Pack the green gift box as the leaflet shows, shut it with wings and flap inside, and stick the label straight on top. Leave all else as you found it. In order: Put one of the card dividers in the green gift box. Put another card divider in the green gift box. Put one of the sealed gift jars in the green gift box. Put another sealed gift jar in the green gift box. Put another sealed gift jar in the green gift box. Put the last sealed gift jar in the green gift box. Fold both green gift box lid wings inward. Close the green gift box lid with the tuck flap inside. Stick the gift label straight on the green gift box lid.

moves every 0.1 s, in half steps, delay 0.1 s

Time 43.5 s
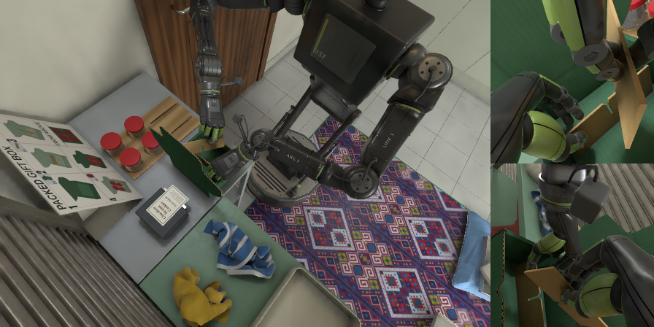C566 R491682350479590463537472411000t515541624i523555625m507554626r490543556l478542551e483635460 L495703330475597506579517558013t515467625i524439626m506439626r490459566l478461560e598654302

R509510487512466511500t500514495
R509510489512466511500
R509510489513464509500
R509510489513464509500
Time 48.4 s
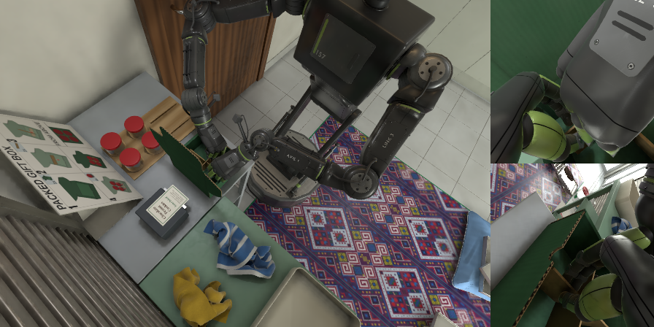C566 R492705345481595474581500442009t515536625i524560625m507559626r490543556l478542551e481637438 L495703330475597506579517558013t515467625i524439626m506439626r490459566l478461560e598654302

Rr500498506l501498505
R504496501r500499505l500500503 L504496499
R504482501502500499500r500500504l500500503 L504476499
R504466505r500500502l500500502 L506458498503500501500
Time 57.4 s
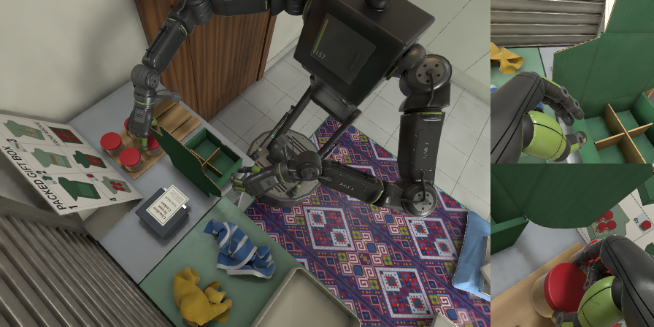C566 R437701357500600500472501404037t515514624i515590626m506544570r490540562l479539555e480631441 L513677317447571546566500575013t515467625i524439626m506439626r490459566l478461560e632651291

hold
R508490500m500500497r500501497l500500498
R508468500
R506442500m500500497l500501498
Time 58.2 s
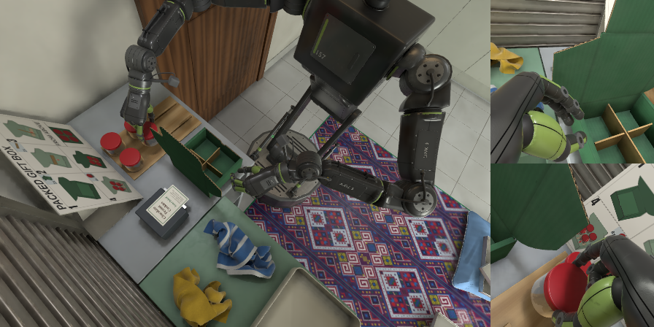C566 R438682361500600500472500404038t515514624i515590626m506544563r490541557l479540551e479622449 L513677317447571546566500575013t515467625i524439626m506439626r490459566l478461560e632651291

R541484550500496500500
R560492523500492500500
R579500486502490499500r500502499l500501499
R590502460502486499500
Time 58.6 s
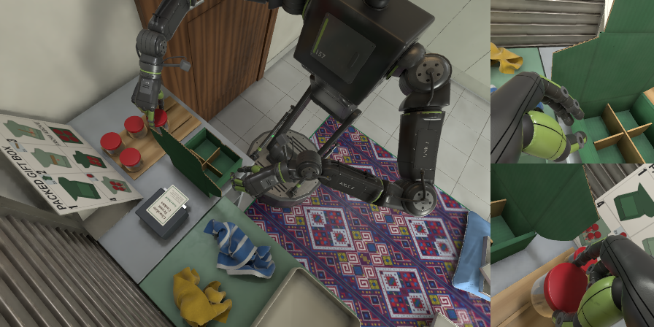C566 R447679368499600500476500403038t515514624i515590626m506545563r490542556l478541551e480621459 L513677318447571546566500575013t515467625i524439626m506439626r490459566l478461560e632651291

R595504450502484499500e496502489
R597504449499484498500e497502484 Le470502503
R598504451499484498500e497504484
R594502452500484500500e497508478
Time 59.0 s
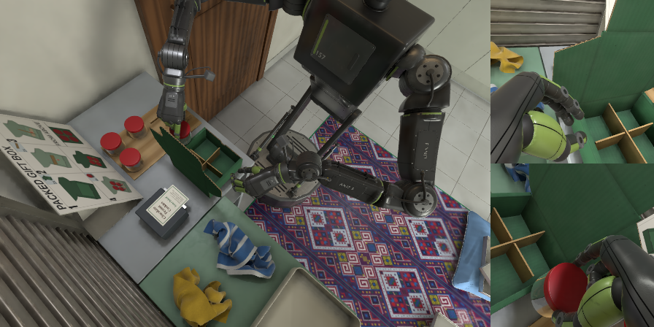C566 R468680357500600500487500401038t515514624i515590626m506545563r490543556l478542550e479621454 L513677317447571546566500575013t515467625i524439626m506439626r490459566l478461560e632651291

R595504450500484500500e497512471
R595504450500484500500
R595504450502486499500
R588504454500486500500
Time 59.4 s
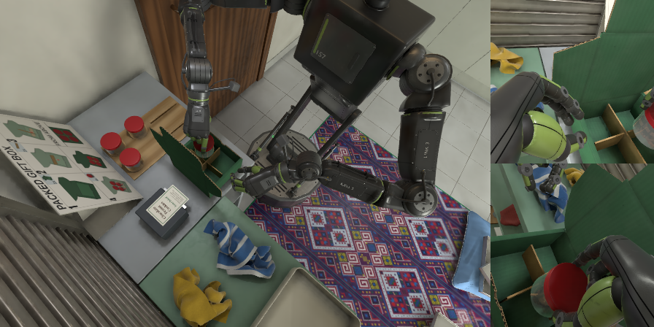C566 R488681347500600500499500400038t515514624i515590626m506545563r490543556l478542550e478623444 L513678317447571546566500575013t515467625i524439626m506439626r490459566l478461560e632650291

R570502464500488500500
R547502477500492500500
R524500490
hold
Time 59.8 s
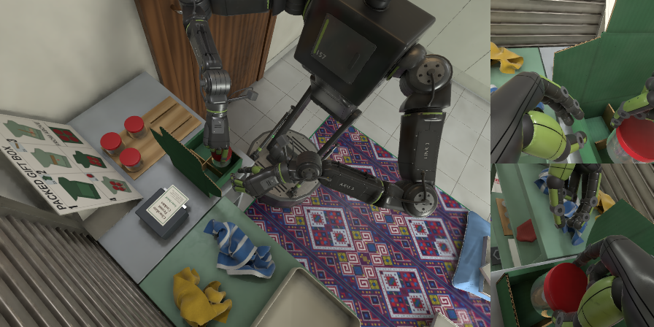C566 R501681340500600500507500400038t515514624i515590626m506545563r490543556l478542550e479625433 L513678317447571546566500575013t515467625i524439626m506439626r490459566l478461560e632650291

hold
hold
hold
R504502499
hold
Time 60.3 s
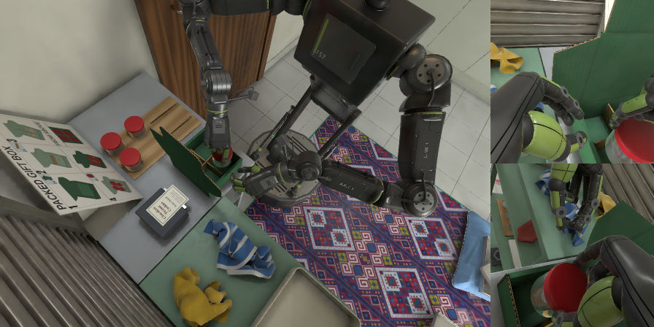C566 R501681340500600500507500400038t515514624i515590626m506545563r490543556l478542550e479625433 L513677317447571546566500575013t515467625i524439626m506439626r490459566l478461560e632650291

hold
R503526503
R502550506t502517498e502520527
R503564503e503522522
R504568501
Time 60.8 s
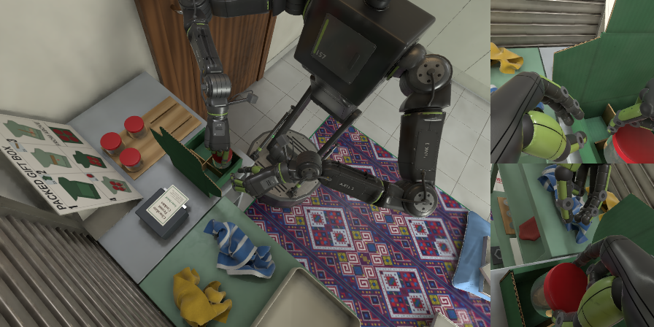C566 R501686340500600500507500400038t515514624i515590626m506545563r490543556l478542550e479627433 L513678317447571546566500575013t515467625i524439626m506439626r490459566l478461560e632650291

R504560499
R504548499
R504532499
R504524501t501512498i500488500
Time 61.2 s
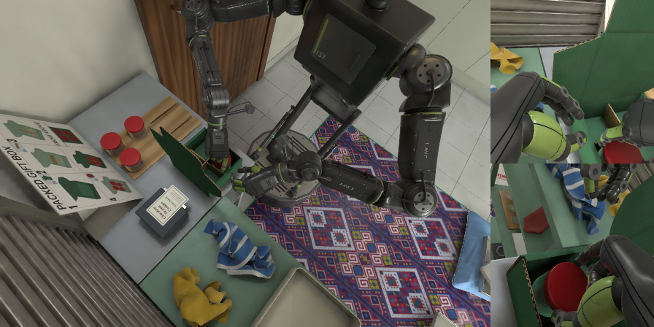C566 R500699340500600500507500400038t516515624i515590626m506545563r490543556l478542550e480633433 L513678317447571546566500575013t515467625i524439626m506439626r490459566l478461560e632650291

R504514501t500504500i500496501
Rt500499500i500501500
Rt500498500
Rt500499500
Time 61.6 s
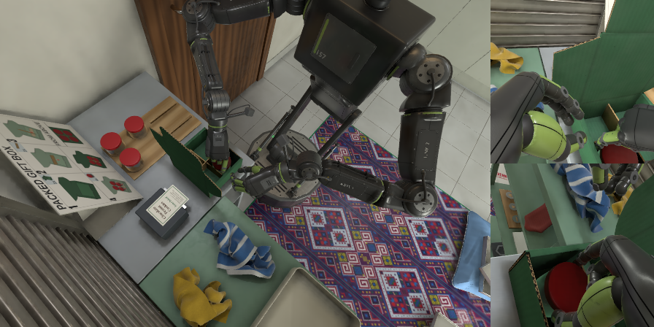C566 R501702340500600500507500400039t516514624i515591626m506545563r490543556l478542550e481635433 L513677317447571546566500575013t515467625i524439626m506439626r490459566l478461560e632650291

Ri500499500
hold
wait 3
R504500501
hold
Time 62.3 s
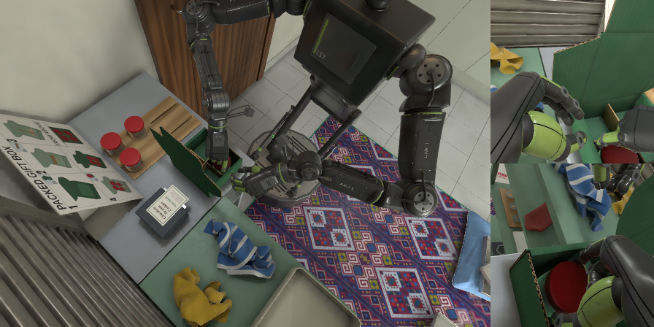C566 R501702341500600500507500400041t516512624i515592626m506545563r490543556l478542550e481635433 L513677317447571546566500575013t515467625i524439626m506439626r490459566l478461560e632650291

Ri501498501
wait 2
R504480501t499500500i500501500m500499511r500497510l501497509
R504460501t500505500i500496500r500497509l501497508
R503446501t500507500i500489501m500499506r500498505l501499505
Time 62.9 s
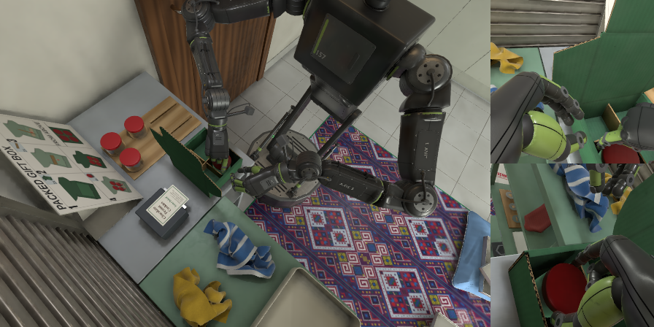C566 R500699341500600500507500400041t515512624i516592626m506544568r490541560l478540555e481634433 L513678317447571546566500575013t515467625i524439626m506439626r490459566l478461560e632650291

R495448506500502500500t501511499i500485500m500500497r500501497l501501498
R474466517500506500500t499490500i499500499m500500502r500500502l500500502
R449488531502508499500t499487500r500500502l500500502e496480560
R430498543502510499500r500500502l500500502e498480574
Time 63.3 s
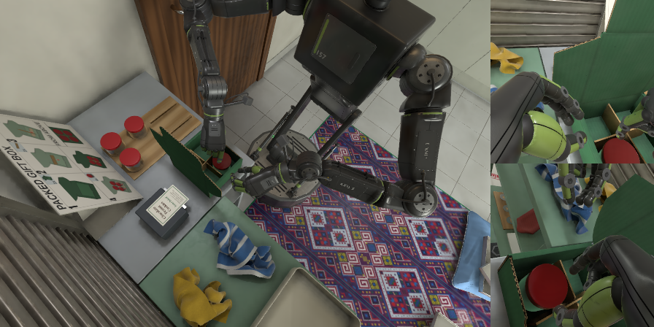C566 R496690344500600500504500400033t515515624i515583626m506543571r490540563l479539557e479629436 L513677317447571546566500575013t515467625i524439626m506439626r490459566l478461560e632650291

R419500550500512500500r500500502l500500501e501484579
R417500551500512500500e505488576
R419500550500512500500e507492563
R419500548500512500500e508490560
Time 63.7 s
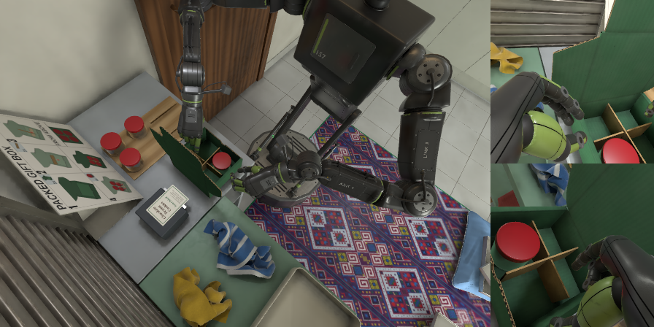C566 R477690354500600500495500400045t515506624i515588626m506544574r490540566l478539559e479625448 L513678318447571546566500575013t515467625i524439626m506439626r490459566l478461560e632650291

R419500548501512502500
R416500545501512502500
R414500541500512500500t500494500i500506500
R412498534500510500500t500492500i500509500
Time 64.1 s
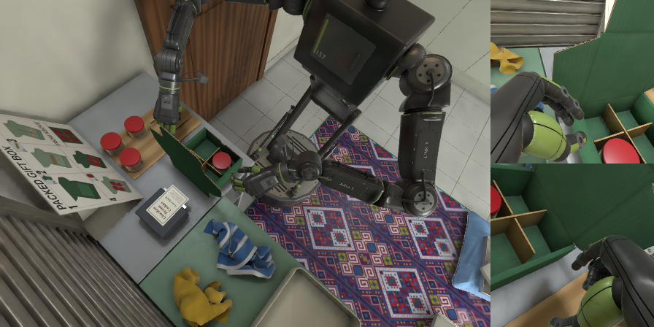C566 R457690365500600500486500401045t515506624i515588626m506544574r490540566l478539559e480624457 L513677317447571546566500575013t515467625i524439626m506439626r490459566l478461560e632650291

R410496528500510500500
R410496521500510500500t500496500i500503500
R409496516503510501500
R414494512503510501500
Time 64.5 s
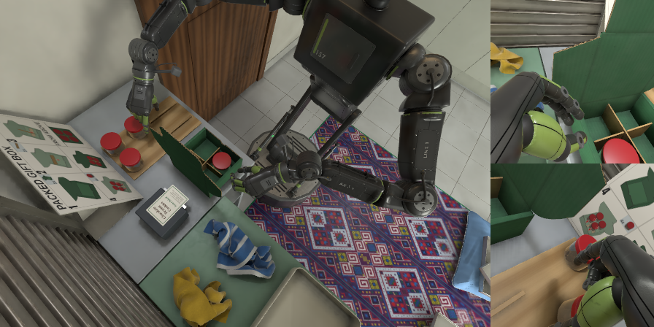C566 R436689371501600500478500402058t515498624i515596626m506544574r490540566l478539559e480625456 L513677317447571546566500575013t515467625i524439626m506439626r490459566l478461560e632650291

R423494509501510502500
R450508507
R475518506500504500500
R494512502
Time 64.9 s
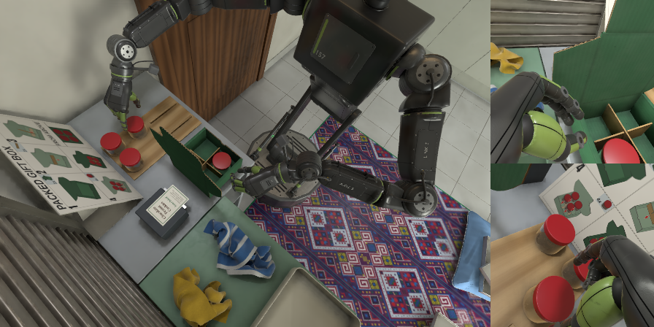C566 R420690373501600500473501404058t515497624i515596626m506544574r490540566l478539559e479627447 L513678317447571546566500575013t515467625i524439626m506439626r490459566l478461560e632650291

R504504501
R508500500501500502500
R506498500
R506502500t500505500i500496500
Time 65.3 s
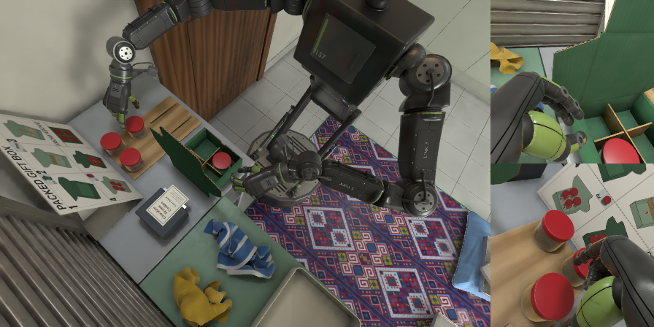C566 R419691373500600500472500404058t515497624i515596626m506544574r490540566l478539559e479628445 L513677317447571546566500575013t515467625i524439626m506439626r490459566l478461560e632650291

R508518498
R510536499e504520486
R510542499t500503500i500498500e503520482
R508536500t500508501i500492501m500500498r500500498l501500499e505526484
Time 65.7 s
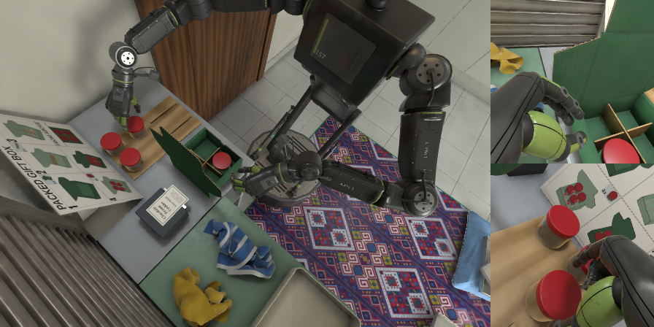C566 R420697373500600500472500404051t515502624i515592626m506544574r490540566l478539559e479629444 L513677317447571546566500575013t515467625i524439626m506439626r490459566l478461560e632650291

R507520502t500503500i500498500m500500499r500500499l501500500
Rt500498500i500501500m500500501r500500501
R508498500i500504499m500500501r500500501l500500501
Rt500504500i500497500m500500501
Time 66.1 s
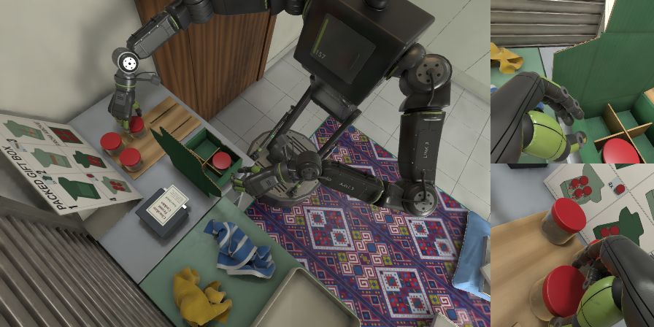C566 R420701373500600500472500404047t515505625i515590626m506544574r490540566l479539559e480631443 L513677317447571546566500575013t515467625i524439626m506439626r490459566l478461560e632650291

Rt500510500i500490500
Rt500510500i500489500
Rt500501500i500498500
Rt501508500i501493500m500500497r500500497l500500498
Rt501515499i502486499
Rt501516499i502485499m500500497r500500497l501500497
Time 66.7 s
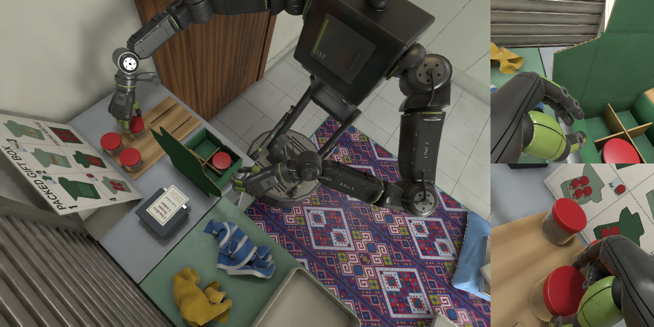C566 R420701372500600500472500404042t515508625i515586626m506544574r490540566l479539559e480631443 L513678317447571546566500575013t515467625i524439626m506439626r490459566l478461560e632650291

Rt500517498i501483498m500500497r500500497l501501497
Rt501518498i501482498m500500497r500500497
Rm500500497r500500497l500500498
Rm500500497r500500497l500500498
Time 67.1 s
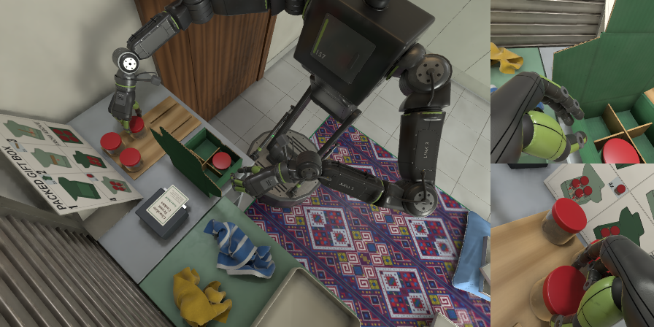C566 R420701372500600500472500404040t515509625i515584625m506544569r490540561l479540555e480631443 L513677317447571546566500575013t515467625i524439626m506439626r490459566l478461560e632650291

hold
Rm500500497r500501497l500501498
R506496500
R506494500m500500497l500501498
hold
Rm500501498r500501499
